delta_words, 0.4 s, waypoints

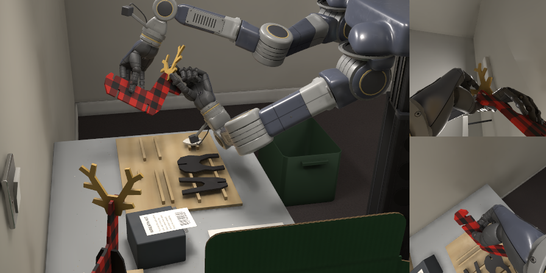R -194 576 1383, -4 72 -70, -67 50 55, 0, tips 14 38 124, 18 54 125, 4 52 126, -13 50 121, -28 48 109. L -81 562 1478, -69 -68 -25, 5 30 -95, 14, tips 15 -27 124, 15 -68 125, 6 -45 63, -10 -43 56, -22 -41 51. Base. Camera 1662, 1 46 89, 100 -1 0

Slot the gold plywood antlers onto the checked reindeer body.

R right 0 tipaway 0t501528487i502482492m501491495r500498499l500500500 L left 2 down 6 near 9 cw 1 tipright 1 close 14t501488497i502512497m500500500r500500500l500500500 B500500500
